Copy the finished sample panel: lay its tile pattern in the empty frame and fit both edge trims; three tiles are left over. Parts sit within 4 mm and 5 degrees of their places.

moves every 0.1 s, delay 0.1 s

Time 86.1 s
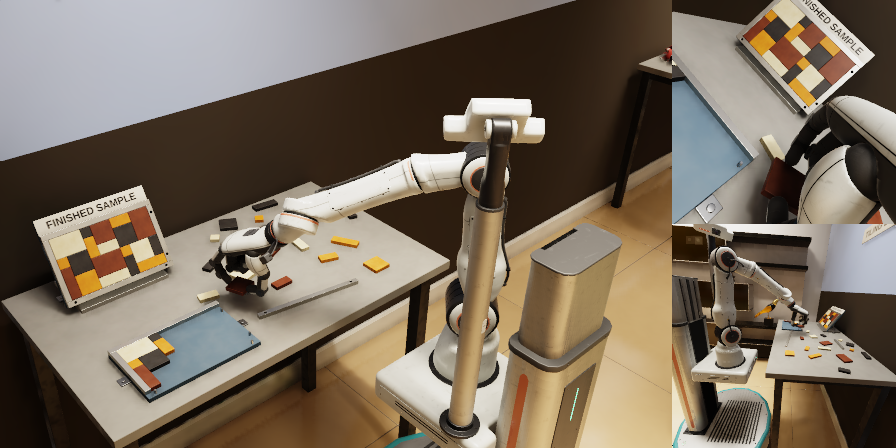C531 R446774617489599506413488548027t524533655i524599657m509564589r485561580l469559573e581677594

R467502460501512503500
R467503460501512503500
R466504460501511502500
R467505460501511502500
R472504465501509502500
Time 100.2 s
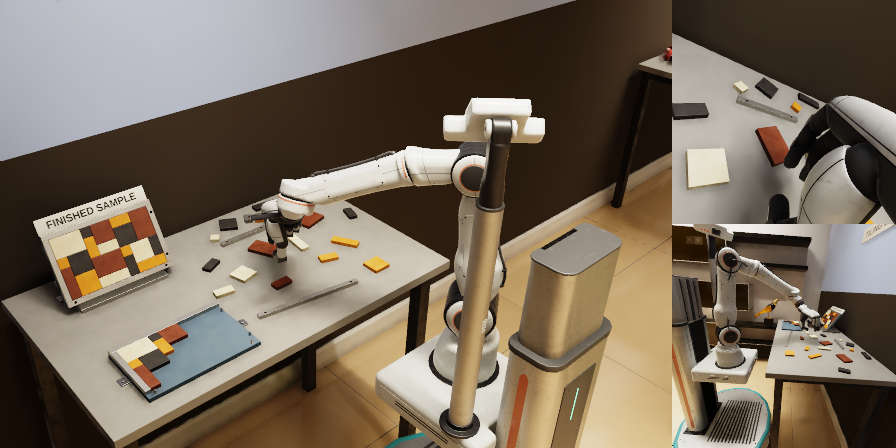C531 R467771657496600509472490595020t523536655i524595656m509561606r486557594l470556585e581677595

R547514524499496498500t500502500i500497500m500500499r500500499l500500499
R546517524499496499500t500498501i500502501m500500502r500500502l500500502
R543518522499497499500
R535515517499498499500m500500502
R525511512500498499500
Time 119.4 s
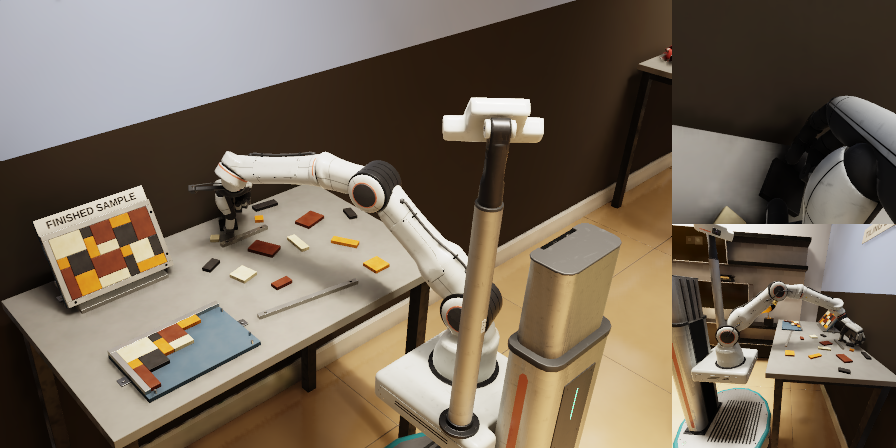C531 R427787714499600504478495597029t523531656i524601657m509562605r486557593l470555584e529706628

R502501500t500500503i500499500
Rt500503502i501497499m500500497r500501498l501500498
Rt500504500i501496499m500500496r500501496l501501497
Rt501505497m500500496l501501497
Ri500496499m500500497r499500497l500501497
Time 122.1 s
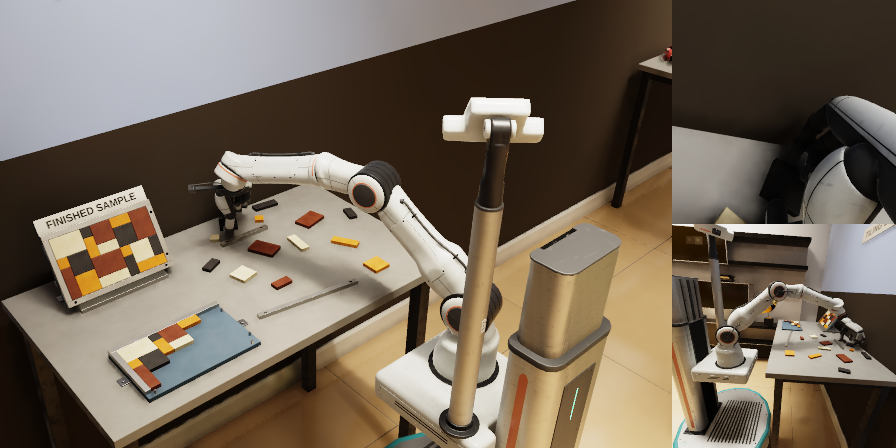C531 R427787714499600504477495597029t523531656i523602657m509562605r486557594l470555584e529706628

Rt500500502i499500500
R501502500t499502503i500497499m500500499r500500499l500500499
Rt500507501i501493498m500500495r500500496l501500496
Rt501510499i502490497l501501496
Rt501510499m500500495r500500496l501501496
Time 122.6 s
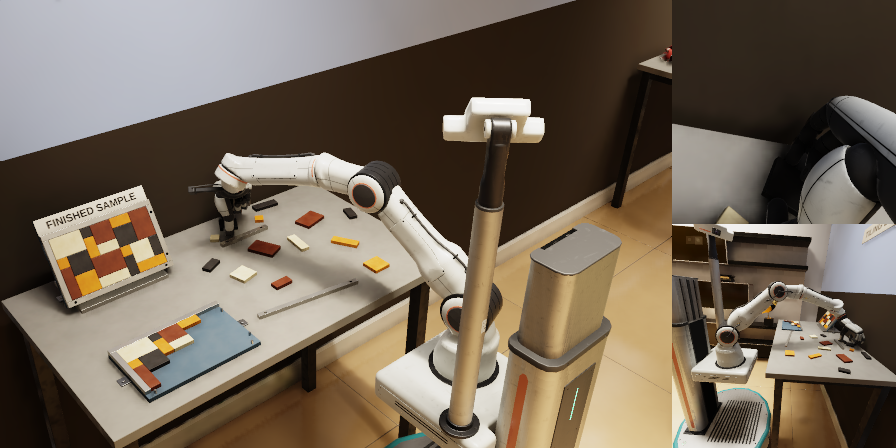C531 R427788714499600505477495597027t522533657i523600656m509562602r486557591l470556582e528706628

Rt502511496i502490497m501500496r500500496l501501496
Ri501490497m501500496r500500496
Rm500500496r500501496l500501497
Rt501510496m500500496r499501496l500501497
Rm500500496r499501496l500501497
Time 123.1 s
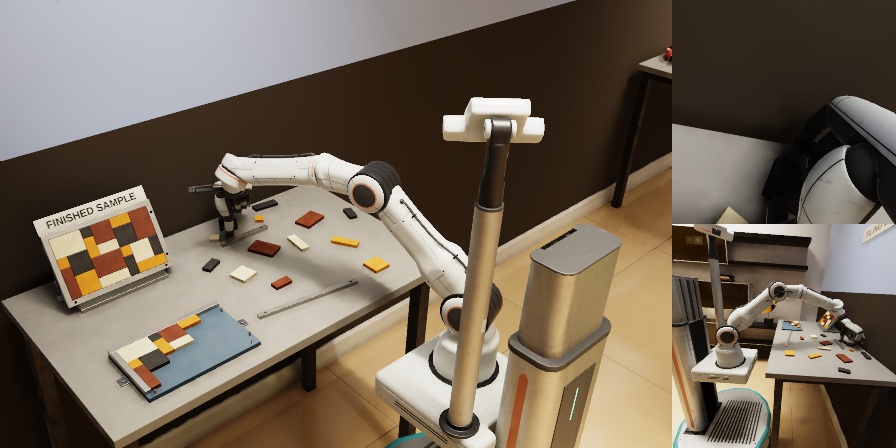C531 R427788714498600505477495597026t523533656i524599656m509562595r486558585l470557576e528706628

R502501499m500500496r499501497l500501497
R502497499
R502491498m500502498r500502498l500501499
R502479493
R502470484501499500500
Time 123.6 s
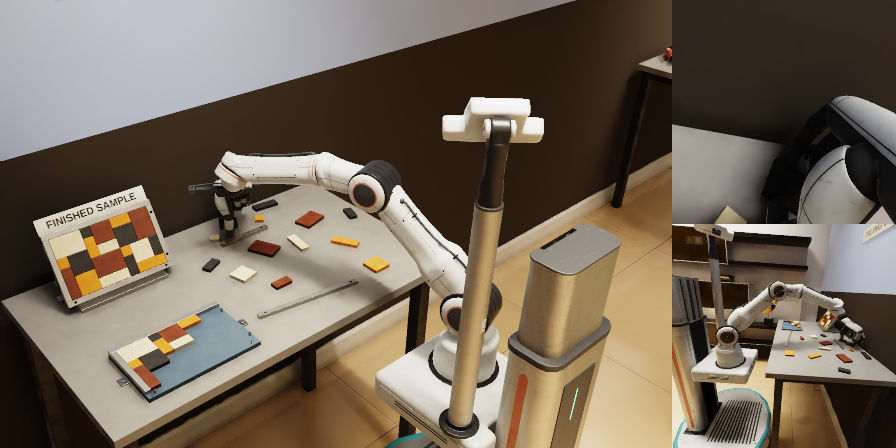C531 R427786714499600505478495597027t523533655i523599656m509563590r486559580l469559573e529706628

R503473468501496500500r500502499
R504485454501495500500
R504491447502494500500
R504492447501494500500
R504493447501494500500
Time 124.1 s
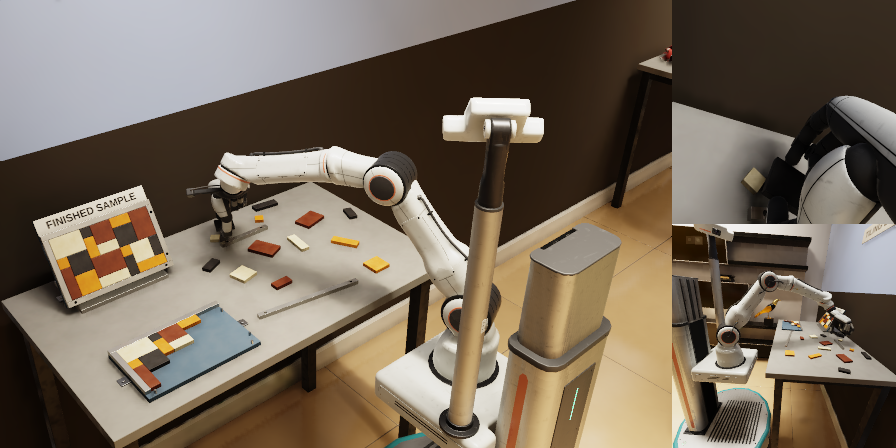C531 R427776692497600508469492595027t523533655i523599656m509564589r486561580l469559573e536695617

R504494447501494500500
R504495446500494500500
R504496446500494500500
R504497446501494500500
R504498446501494500500
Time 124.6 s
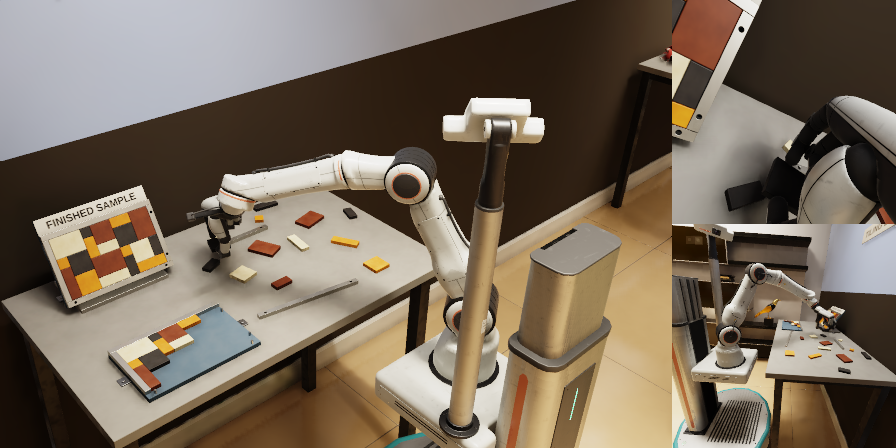C531 R428774663495599511459488590027t523533655i523599656m509564589r486561580l469559573e546687605

R504499446500494500500
R504500447500494501500
R504501446500494501500
R504501447500494500500
R503503447500494500500
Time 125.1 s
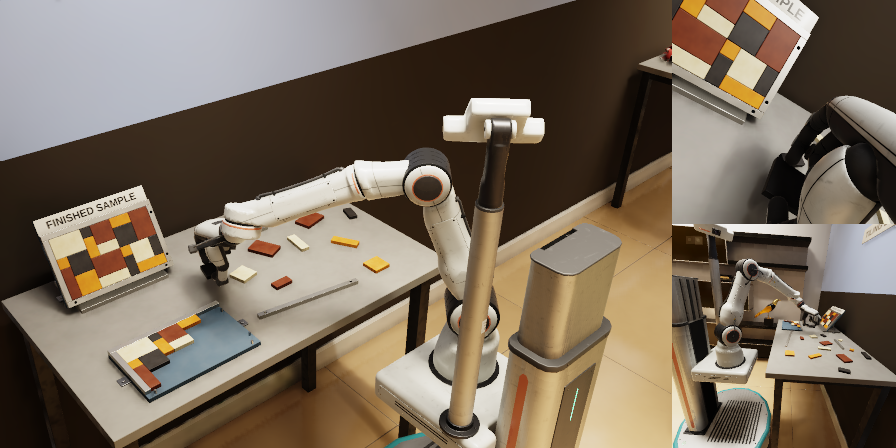C531 R428774632492599513449485585027t523533655i523599656m509564589r486561580l469559573e553683596

R503503447500494501500
R503503447500494501500
R504503447500494500500
R504505447501494500500
R503505450501494501500
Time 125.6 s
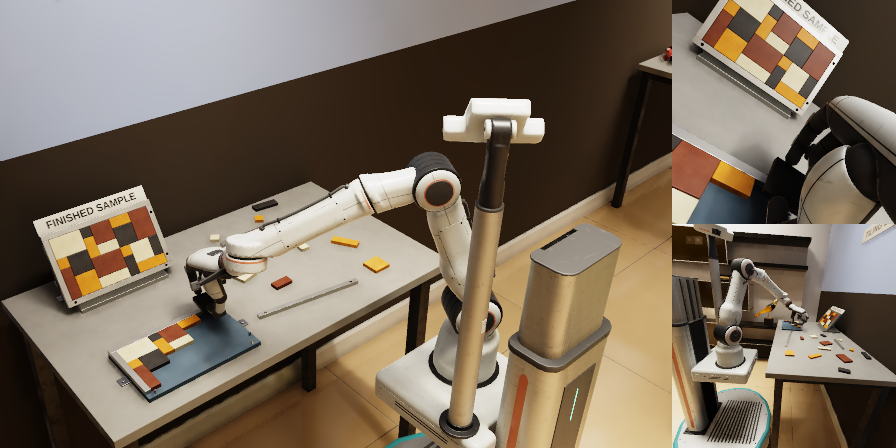C531 R429775606490598514441482579027t523533655i523599656m509564589r486561580l469559573e556682589

R502504460500495501500
R502502471499496500500
R502501486
R501499496
R500499501
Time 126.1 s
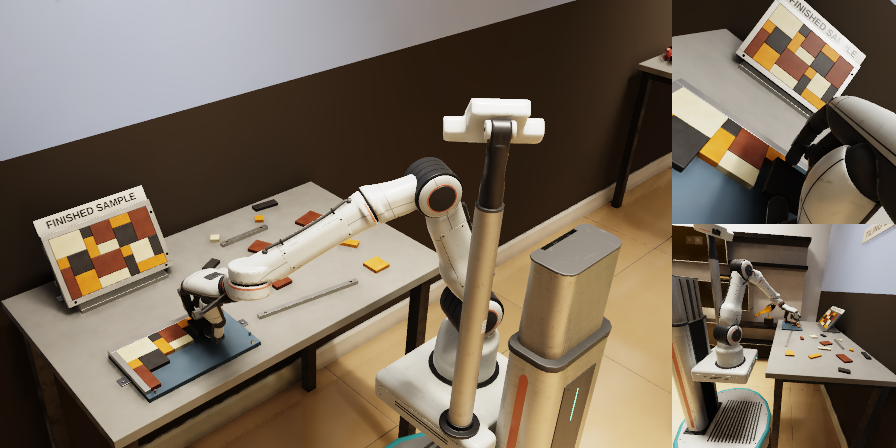C531 R429778586487598515436480574027t523533655i523599656m509564589r486561580l469559573e555683584

hold
hold
hold
R498504503
R495510504
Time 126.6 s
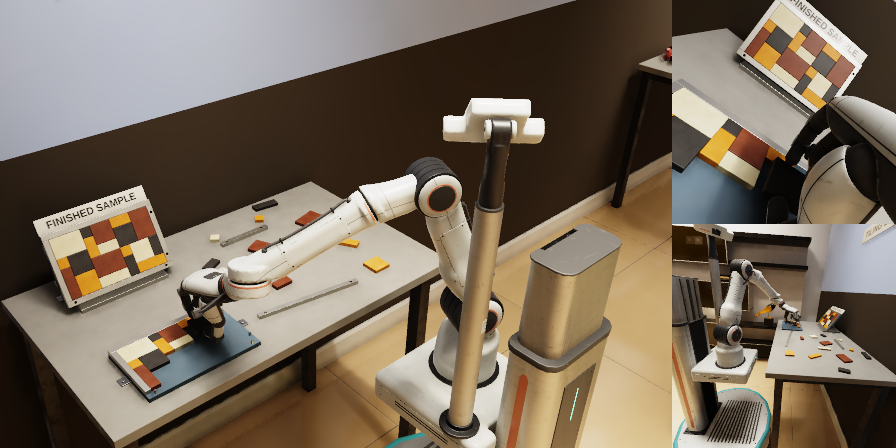C531 R429778587488598514435481574027t523533655i523599656m509564589r486561580l469559573e555683585

R496512504
R499509502
R499506501
R498504500
R497501499
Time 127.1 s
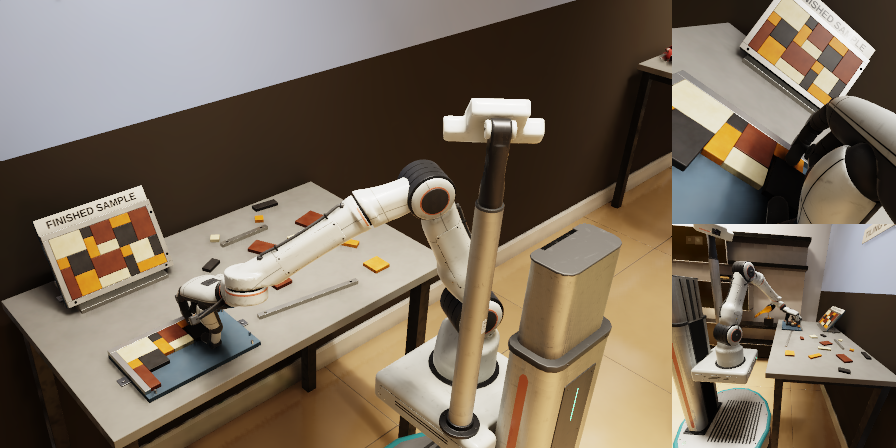C531 R427784588488598514435481574027t523533655i523599656m509564589r486561580l469559573e552684584

R496499499t500507498i501492497
R496499500t500503499i500497499
R497498500t501500500i500501500
R498496500t502499500i500502500
R500495500t501498500i500502501
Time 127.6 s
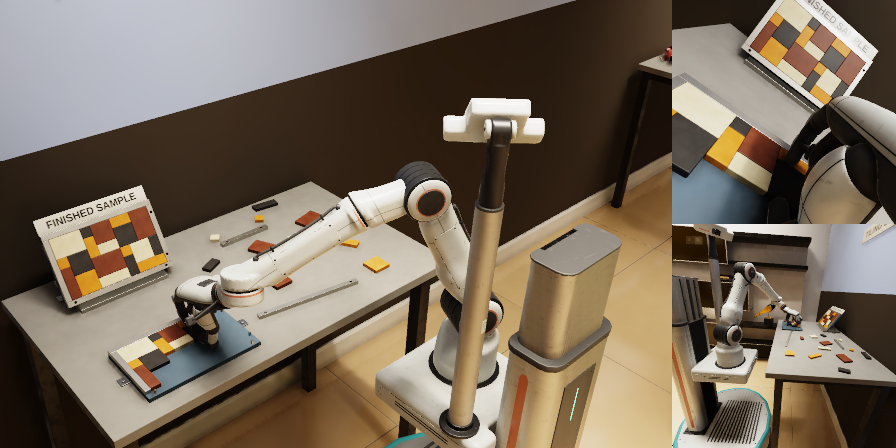C531 R425784588488598514435481574028t523533655i523600657m509564589r486561580l469559573e550685584

R501496501t500497502i499503503
Rt497496505i498503505m500499505r500499502l500499502
R501499500i499502504m500498510r500500505l500499505
Rt498499503m500498511r500498506l500498504
R501498500m500500508r500495506l501498507
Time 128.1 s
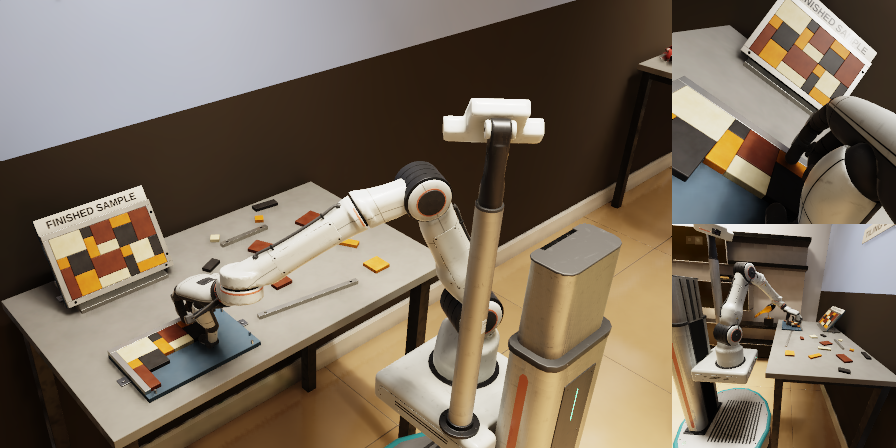C531 R424783588488598514435481574033t521528660i522604662m509562597r486561583l469558576e550685584

R502491500t500501500m500500505r500496506
R504484501500501500500t500498503i499502504r500499506l501499505
R514478509500506500500t500497505i499503505m500500502r500501505
R526478519499511500500t501498504l501500502
R535484527499514499500t501499502l500500501
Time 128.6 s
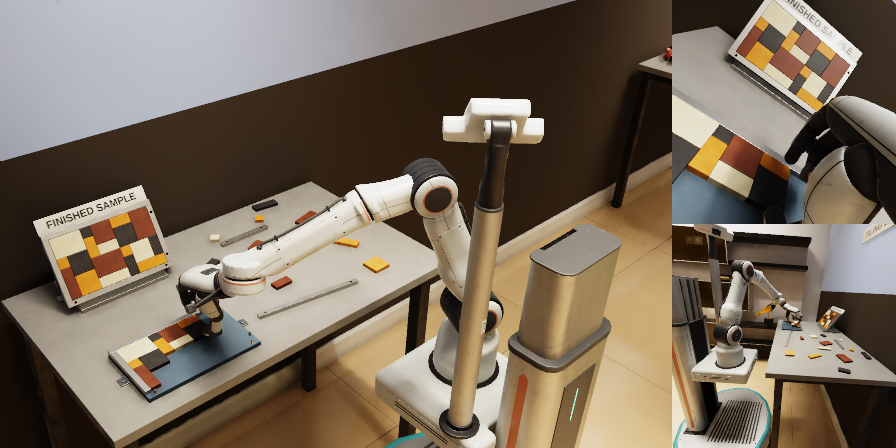C531 R427777589488598515438481576036t521527663i521607666m509562604r486557592l470556583e553683585

R542491532499517498500
R544495533499519498500
R544496534499519498500
R543497534499518498500
R543498534499519498500
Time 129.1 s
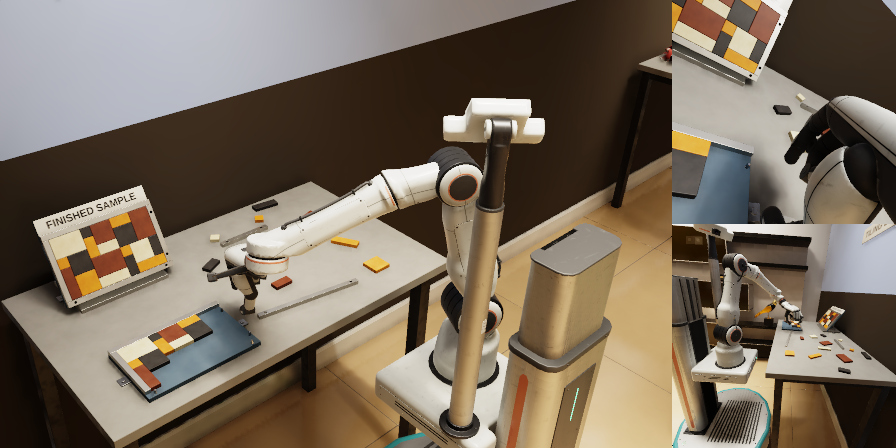C531 R450771605493599515465484592037t522526665i521607667m509562605r486557593l469556584e566679589

R544498534499519498500
R544499534499519498500
R544499534499519499500
R544500535499519499500
R545501535499519498500
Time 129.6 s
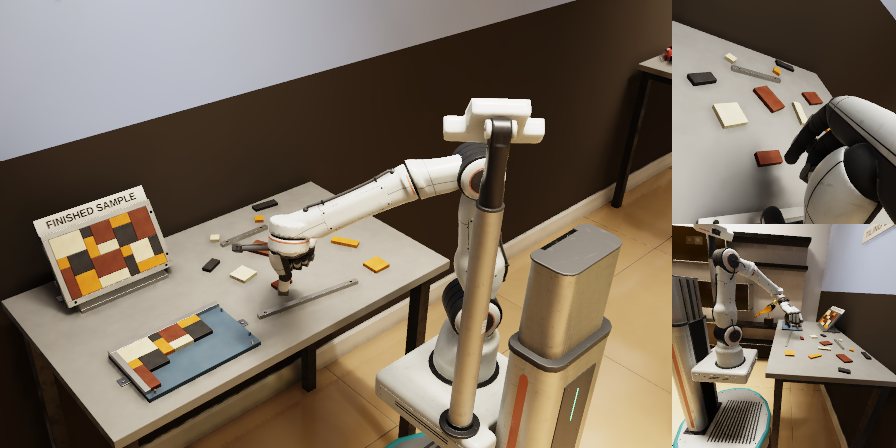C531 R474770622498599512499488599037t522526665i521607667m509562605r486557593l469556584e579677593

R544502534499519498500
R545504534499519499500
R544505534499518499500
R545506535499519499500
R544506534499519499500
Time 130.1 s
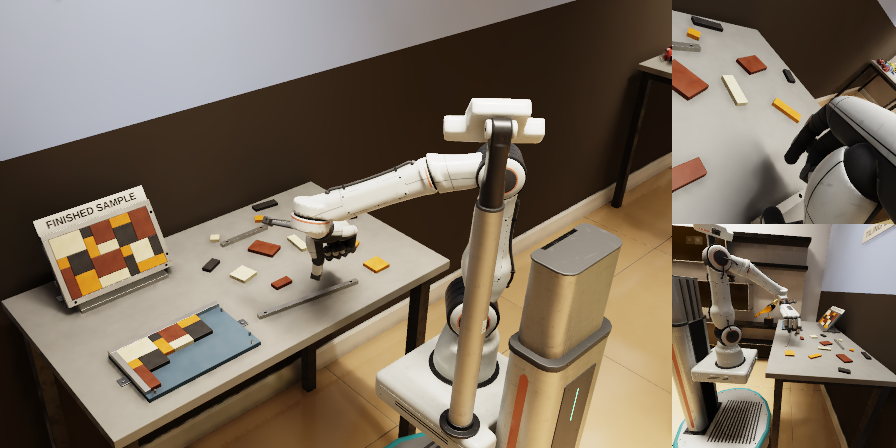C531 R499772640501600508532492594037t522526665i521607667m509562605r486557593l469556584e590677593

R544508534500519499500
R544508534500519499500
R544509533500518499500
R542509532500517499500
R534508525500514499500
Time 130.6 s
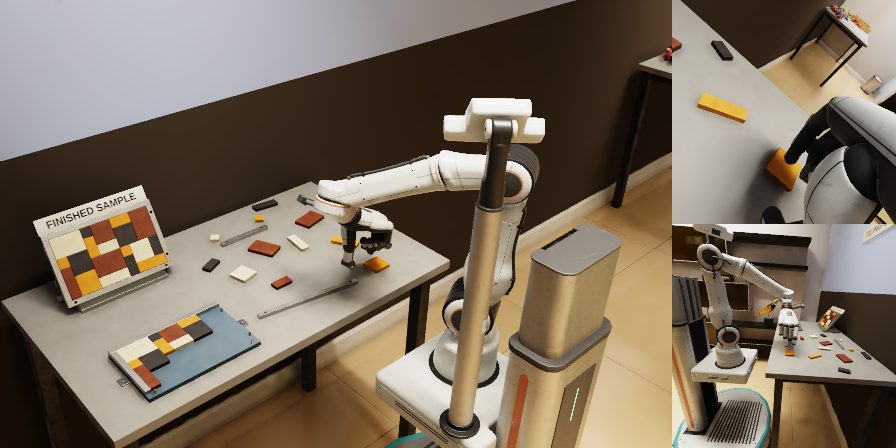C531 R525776658502600503565496576037t522526665i521607667m509562605r486557593l469556584e596677590

R525506518501510499500
R513503510501506499500
R505501504
hold
R501501500501500499500
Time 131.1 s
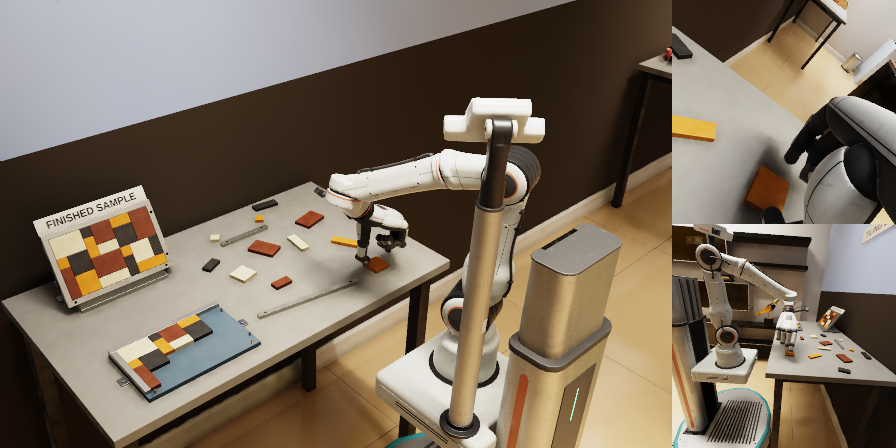C531 R534778665503600502575496567037t522526665i521607667m509562605r486557593l469556584e595677588

hold
R500501500
R498505502
R497510504500499500500
R498512503
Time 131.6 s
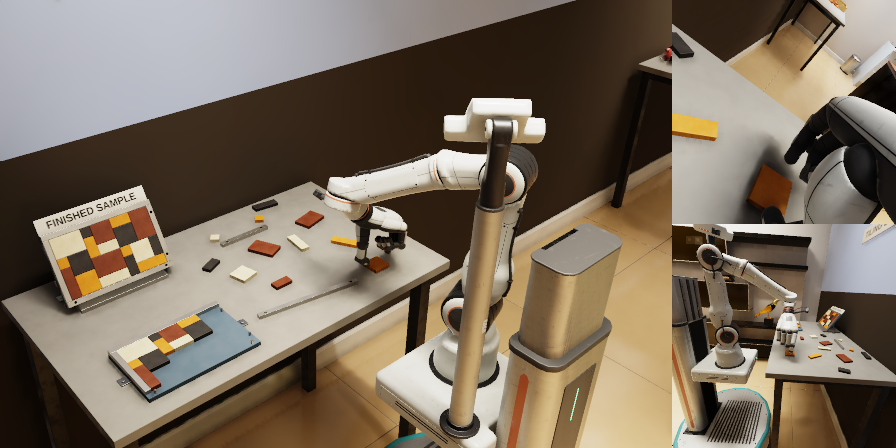C531 R534780665504600503574495567037t522526665i521607667m509562605r486557593l469556584e594677589

R500512501t500503496i501497495
R501510500t502506490i502495491
R501509500t502505490i502495491
R500508500t501503494i501496495
R500507500t500503498i500496498
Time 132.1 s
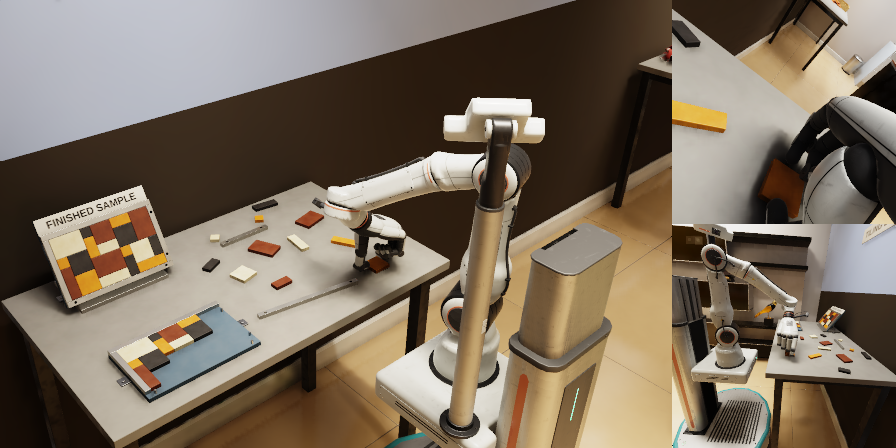C531 R533786666503600503574495567028t523532655i523601657m509562605r486557593l469556584e590677591

Rt499498504i500495500
Rt500502503i501497499r500500499
Rt500504501i501496499m500500497r500500497l501500497
Rt501506497m500500495r500500496
R501502500r500500496l501501496
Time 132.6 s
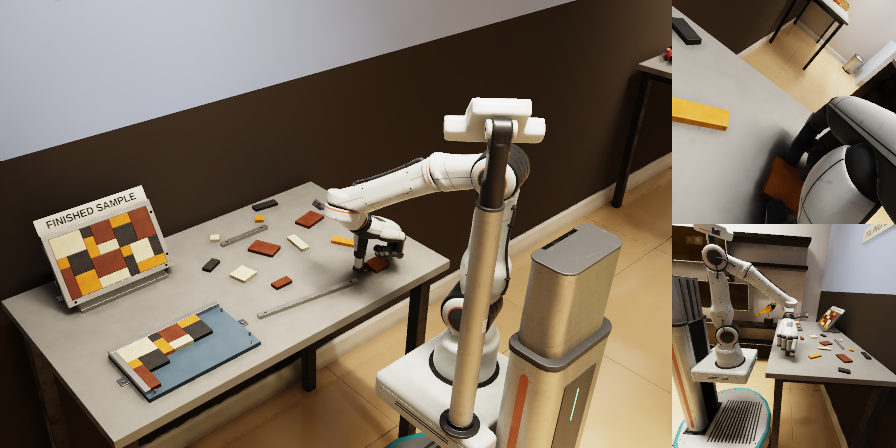C531 R533787666503600503574496567027t523532657i524599656m509562603r486557591l470556582e590677591

Ri500496499m500500496r499501497l500501497
Ri500495499m500500497r499501497
hold
Rt501507499i501494499m500500497r500501497l500500498
hold
Rt501508498i501493499m500500497r500501497l501501498
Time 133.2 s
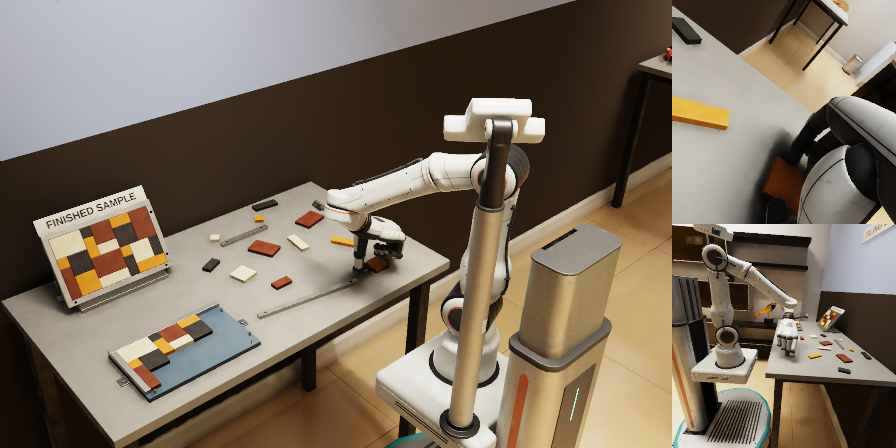C531 R533787666504600503574495567027t523532655i524599656m509562597r486558586l469557578e590677591

R501496500
R500490499t501509497i501492498m500501498r500501498l501501498
R496480495500498500500
R489473489500495500500t501511496i502488496m500501498r500502498l500500498
R478478477501491499500
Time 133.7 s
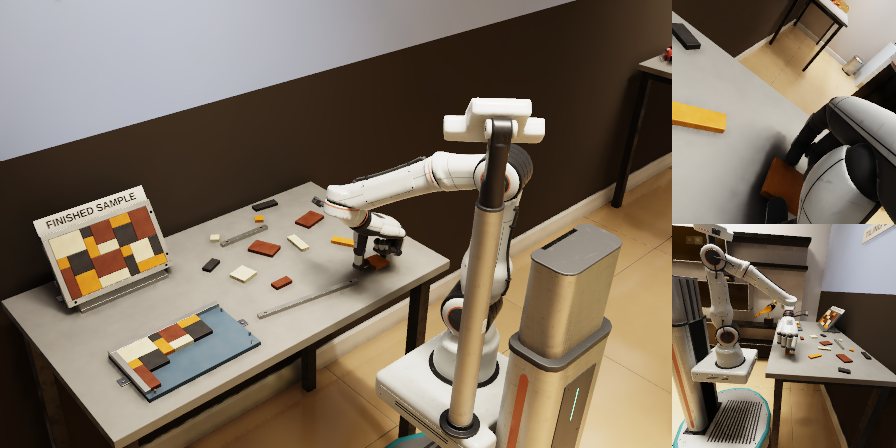C531 R533783665504600504573495568027t524533655i523599657m509563593r486559583l470558575e592677590

R468489466501488499500t501512496m500500497r499501497l500501498
R463495461500486499500
R463495461500485500500
R464495462500485500500
R463496460499485500500
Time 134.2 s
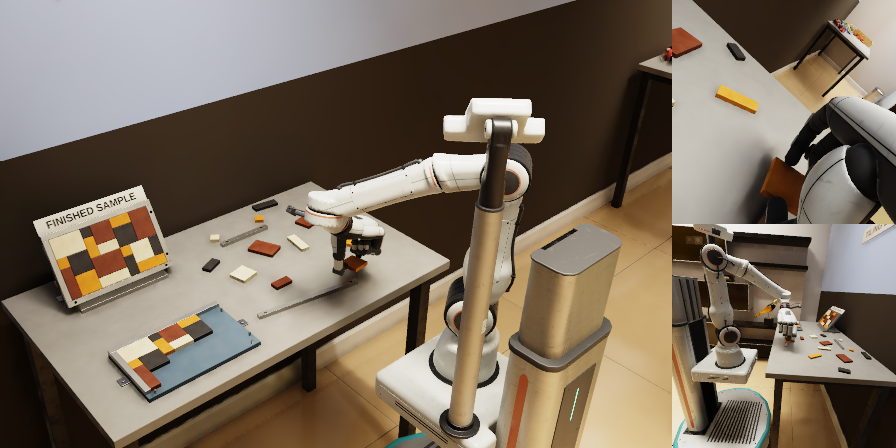C531 R515776648505600507556491582027t524533655i524599657m509563590r485561580l469559573e593677592

R463497461499485500500
R463497461500485500500
R464497461500485501500
R464498461499485501500
R464498461499485501500
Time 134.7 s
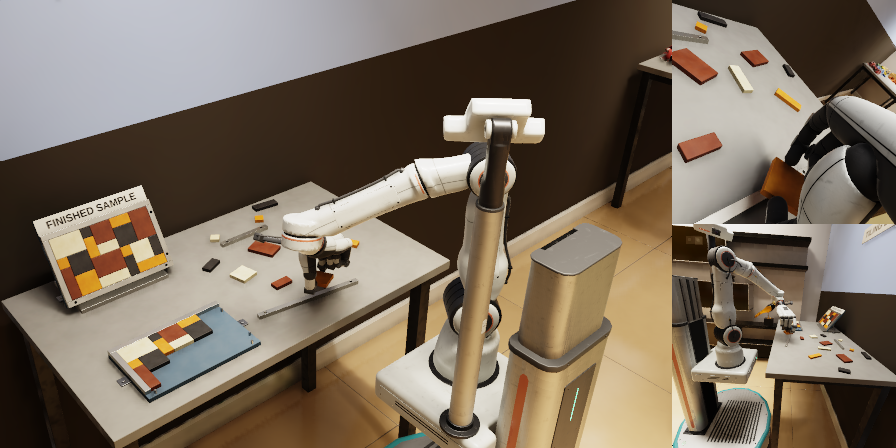C531 R494774627504599511530488595027t524533655i524599657m509563590r485561580l469559573e583677594

R464499461499485501500
R464499461500485501500
R463499461500485501500
R463500461500485501500
R464500461500485501500
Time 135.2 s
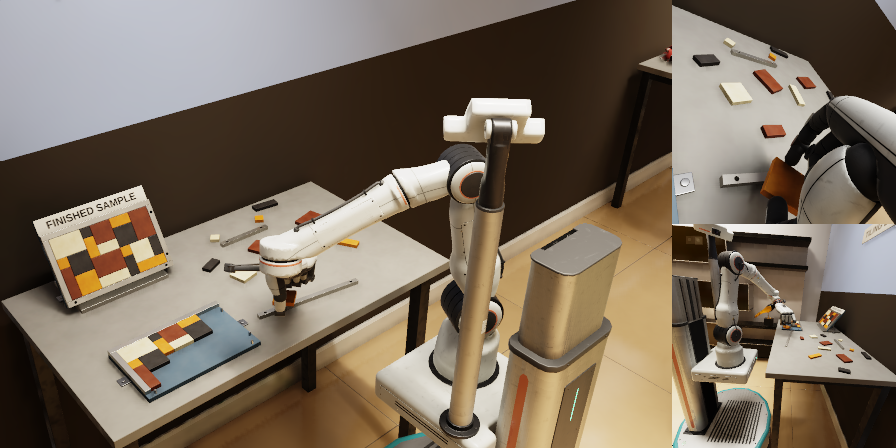C531 R473774606501599514503486599027t524533655i524599657m509563590r485561580l469559573e570678590

R465501461500485501500
R465501461500485501500
R463501460500484502500
R464501461500484502500
R464502462500485502500
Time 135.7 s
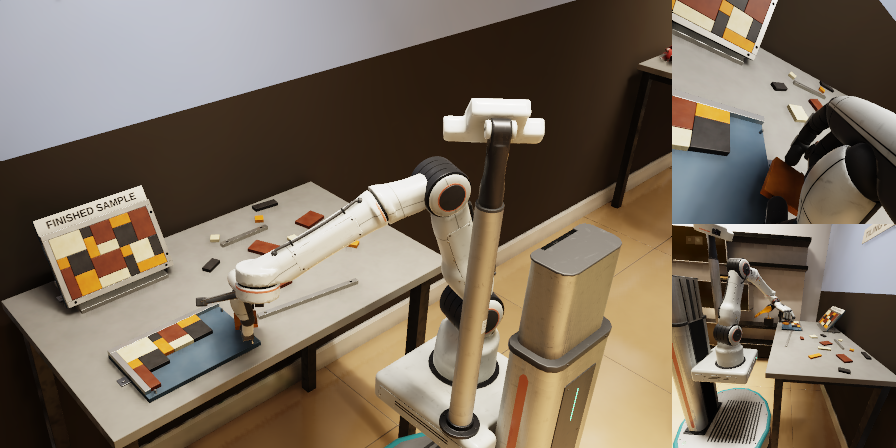C531 R452775585498599516476484596027t524533655i524599657m509563590r485561580l469559573e558682582

R464503461500485502500
R464503461500485502500
R465503461500485502500
R464503461500485502500
R466503464500485502500
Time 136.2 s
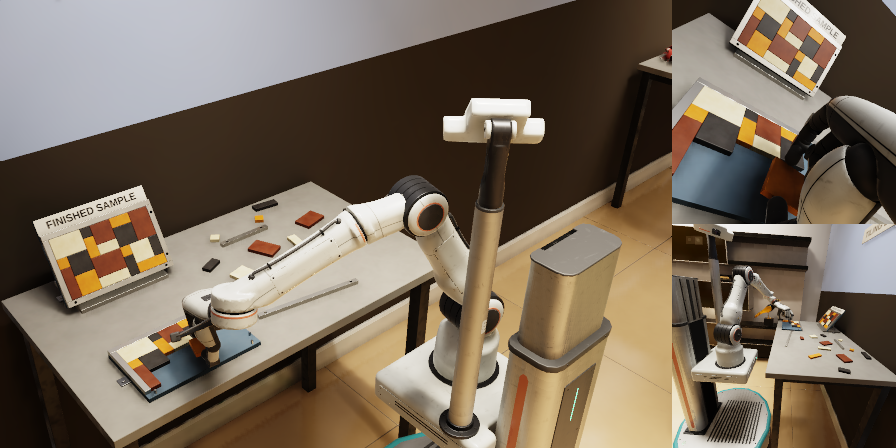C531 R433776567493598516453482586026t524533655i524599657m509563590r485561580l469559573e546689574

R473502471499488502500
R481501479499492502500
R490500489499495502500
hold
hold
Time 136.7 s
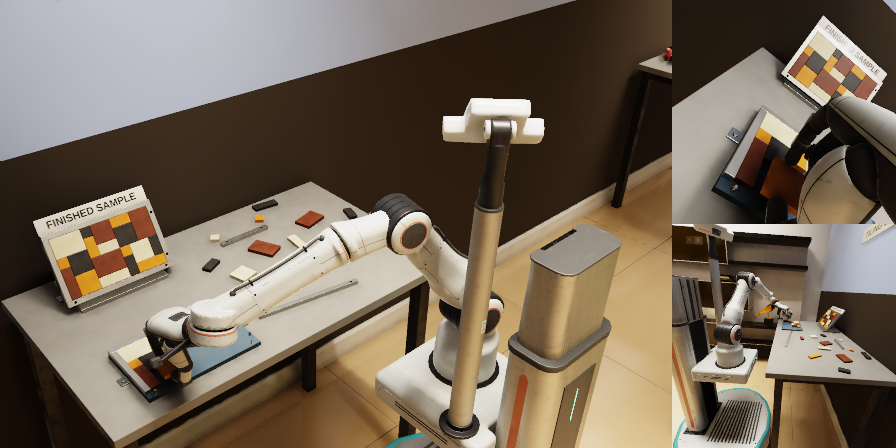C531 R417778551489598515436481574026t524533655i524599657m509563590r485561580l469559573e538695568

hold
R498505503
R496510505500499500500
R497511505
R500509503
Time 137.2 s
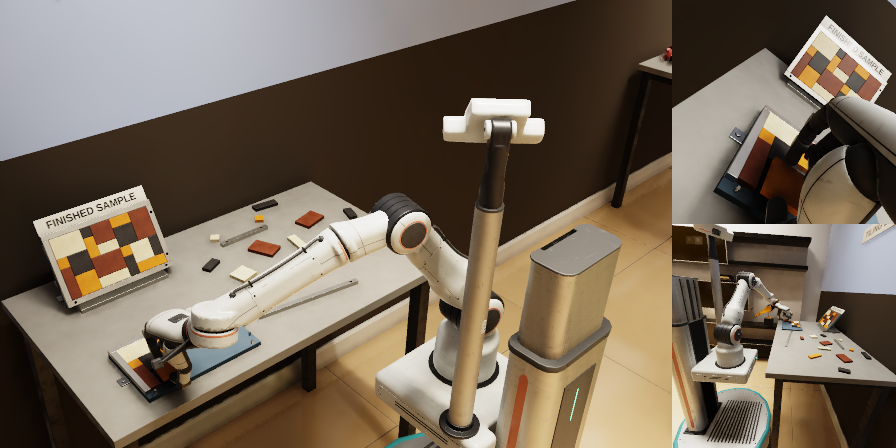C531 R416781552488598515435481574026t524533655i524599657m509563590r485561580l469559573e538695569

R499506501
R497504500t499512496i502487495m500501499r500501499
R496501500
R496500500t500509497i502490497
R497499500t501503499i500497499m500499501
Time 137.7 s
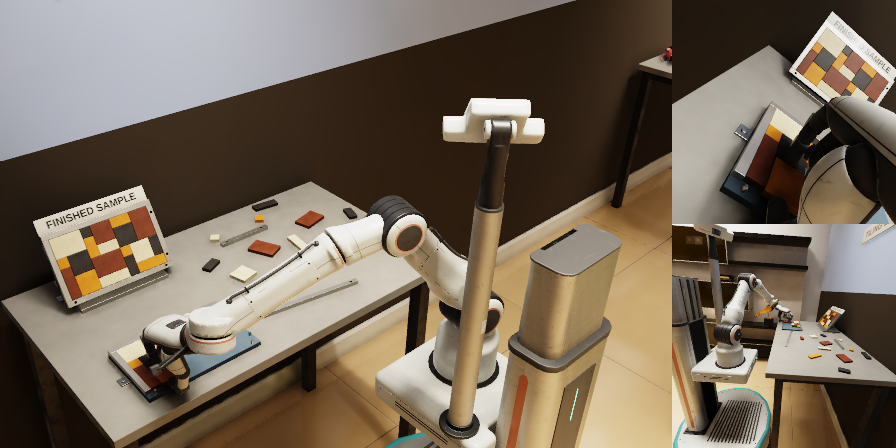C531 R414784552488598515435481574027t523533655i524599657m509564589r485561580l469559573e536696568

R497499500t502500500i500501500r500499500l500500501
R498497500t502499500i500502500l500500501
R499495501t501498500i500503500l501500500
Rt500497502i500503501l501500500
Rt497496505i498505505m500499503r500499502l501499502
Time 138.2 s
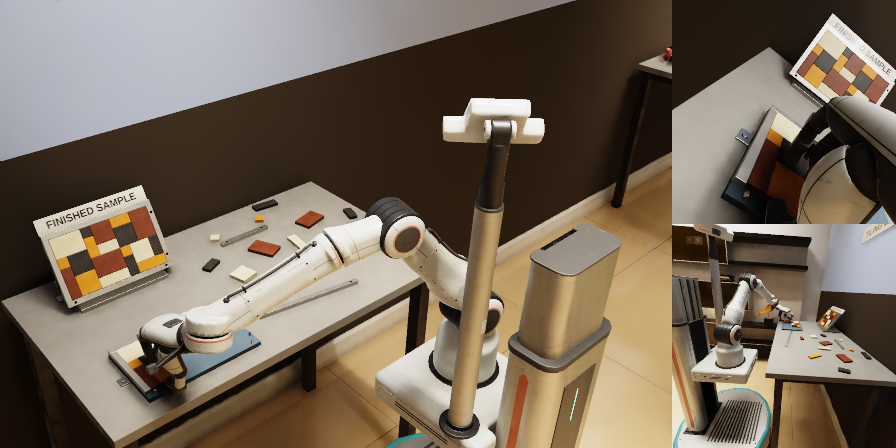C531 R413783552488598515435481574029t524531655i524600657m509563590r486560580l468559573e535697568

Rt497498505i498503505m500499508r500496505l501498505
Ri499501503m500498510r500498508l501497507
R501498500t499501501m500500509r500499506l500499505
R502492500t499501500m500500507r500500503l500500504
R503485502t499498503i500502503r500500503
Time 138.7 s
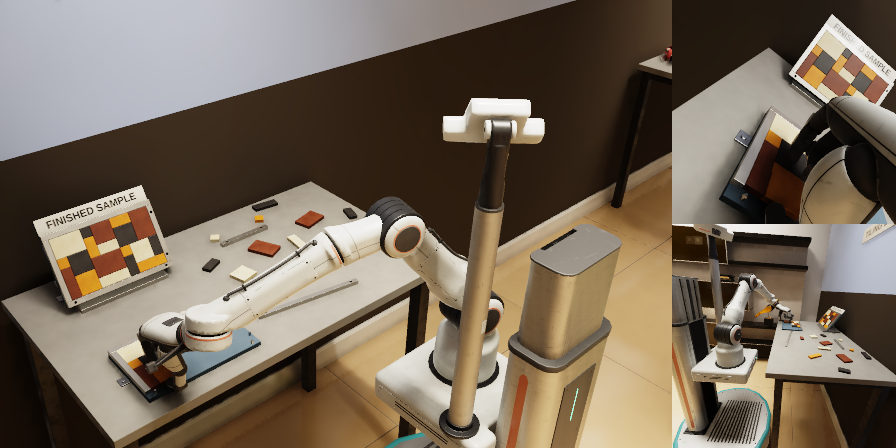C531 R413783552488598515435481574032t521529660i522605662m509561601r486557588l469556580e535697568

R507478513t500497504i499503505r500500503l501500502
R511477527499499500500r500500503l501500502
R516484539499498499500m499500501r500500503
R519492546499498499500t500500501l501499501
R520496549499498499500t500499501m500500501
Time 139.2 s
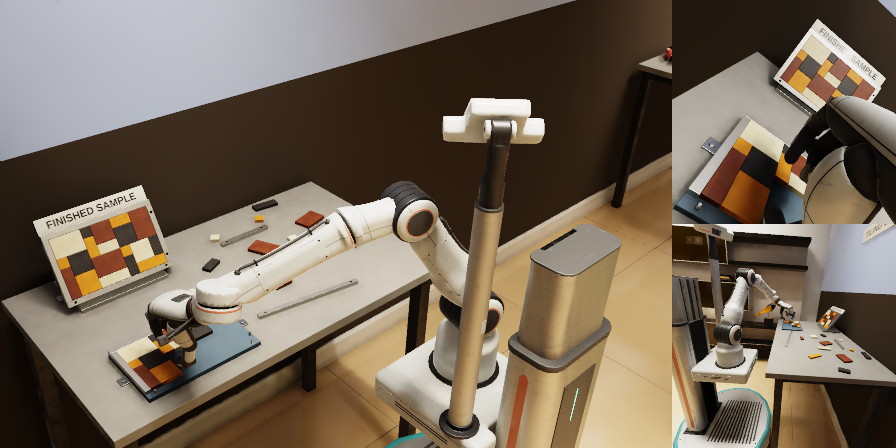C531 R418773563488598514434482573037t521526664i521608667m509562605r486557592l469557583e544689575

R520496550499498499500t500499501r500500501l500499501
R520496549
R519497548500499499500
R520497548500498499500
R520497549500498499500
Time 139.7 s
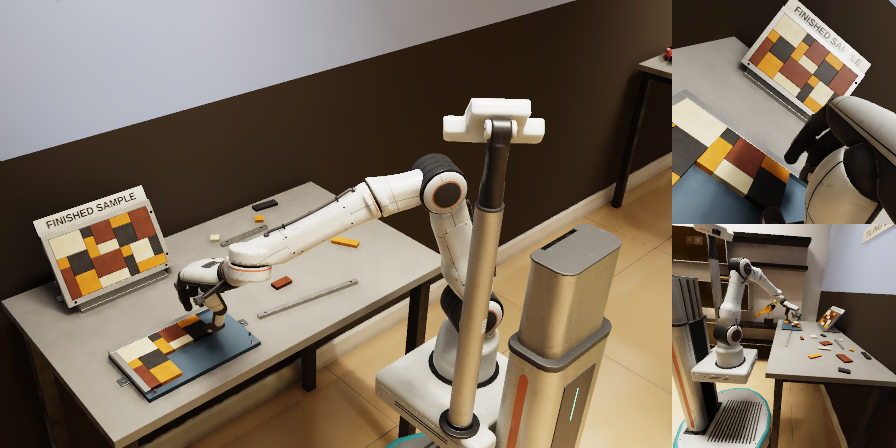C531 R429772589488599511431484570037t521526666i521608667m509561606r486557594l469555585e559681587

R520497549500499499500
R520498549500499499500
R520498548500499499500
R520498548500499499500
R520498549500498499500
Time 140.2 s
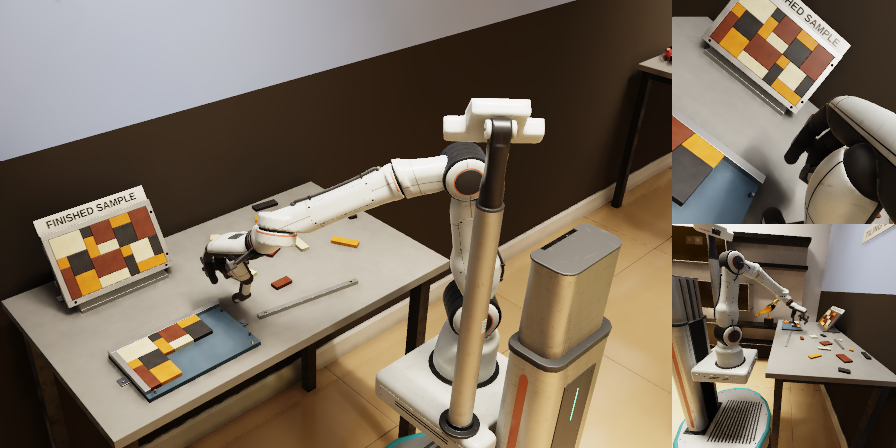C531 R441771616490599509428486568037t521526666i521607667m509561606r486557594l469555585e573677594

R520499549500498499500
R520499549500499499500
R520499549500499499500
R520500549500499499500
R520501549500499499500
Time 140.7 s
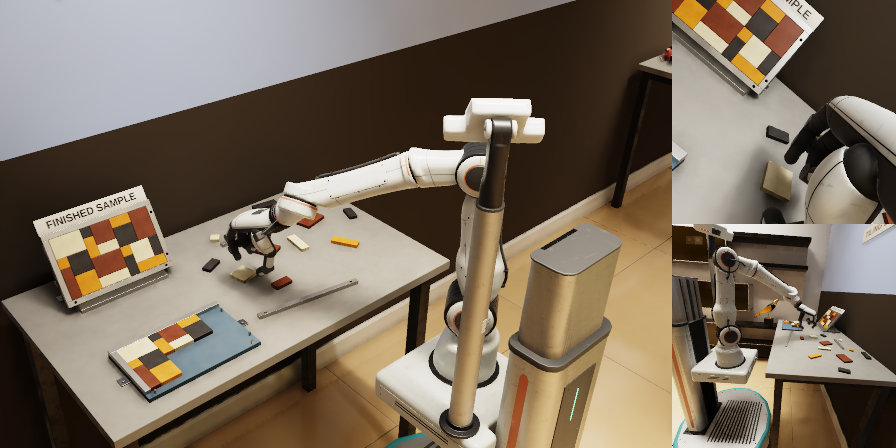C531 R452771642491599507425489565037t521526666i521607667m509561606r486557594l469555585e581677595

R520501549500498499500
R520502548500498499500
R519502548500499499500
R520503549500499499500
R520504549500498499500
